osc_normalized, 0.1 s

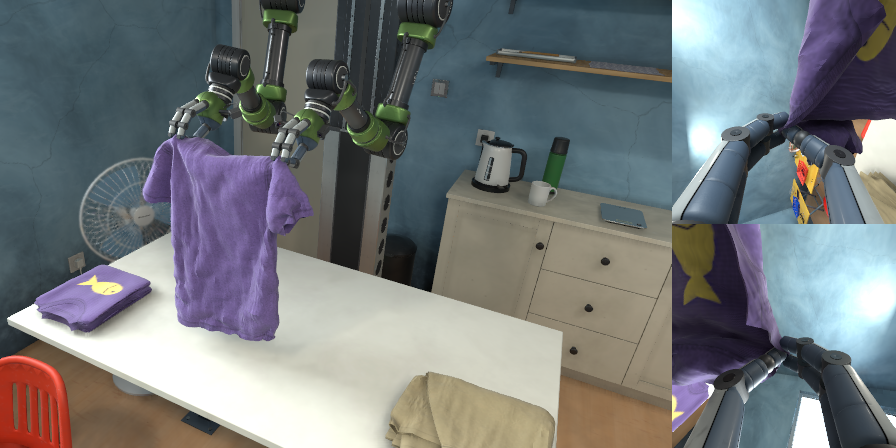R 683 -118 501, 95 0 -31, 31 0 95, 0, tips 0 -6 146, 12 4 146, -12 5 147. L 683 140 502, 95 1 -30, -30 0 -95, 0, tips 0 6 145, 12 -2 147, -12 -4 147. Base. Camera 1487 611 798, -83 -36 -42, -42 90 7

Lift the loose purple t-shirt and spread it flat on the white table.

[0.000, 0.000, 0.000, 0.000, 0.000, 0.000, 1.00, 0.000, 0.000, 0.000, 0.000, 0.000, 0.000, 0.000, 0.000, 0.000, 0.000, 0.000, 0.000, 0.000, 0.000, 0.000, 1.00, 0.000, 0.000, 0.000, 0.000, 0.000, 0.000, 0.000, 0.000, 0.000, 0.000, 0.000, 0.000]
